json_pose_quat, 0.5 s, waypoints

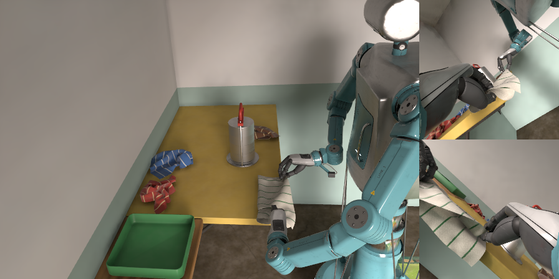R 374 -108 28, 66 10 -74, 74 11 67, 0, tips 14 39 124, 23 49 125, 4 47 125. L 402 130 6, 6 -76 -64, -5 64 -77, 3, tips 17 -42 121, 21 -57 123, 4 -61 124. Base. Camera 447 1077 865, 15 -86 -48, -99 -13 -8
{"right": {"position": [0.374, -0.108, 0.028], "rotation": [0.234, 0.610, 0.707, 0.270], "gripper": 0.000, "thumb": [0.014, 0.039, 0.124], "index": [0.023, 0.049, 0.125], "middle": [0.004, 0.047, 0.125]}, "left": {"position": [0.402, 0.130, 0.006], "rotation": [0.019, -0.035, 0.906, -0.422], "gripper": 0.003, "thumb": [0.017, -0.042, 0.121], "index": [0.021, -0.057, 0.123], "middle": [0.004, -0.061, 0.124]}, "base": [0.000, 0.000, 0.000]}

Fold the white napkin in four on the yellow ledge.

{"right": {"thumb": [0.017, 0.056, 0.118], "index": [0.020, 0.037, 0.120], "middle": [0.005, 0.042, 0.123]}, "left": {"position": [0.403, 0.129, 0.008], "rotation": [0.020, -0.035, 0.906, -0.422], "gripper": 0.000, "thumb": [0.017, -0.047, 0.120], "index": [0.021, -0.052, 0.122], "middle": [0.004, -0.056, 0.124]}}
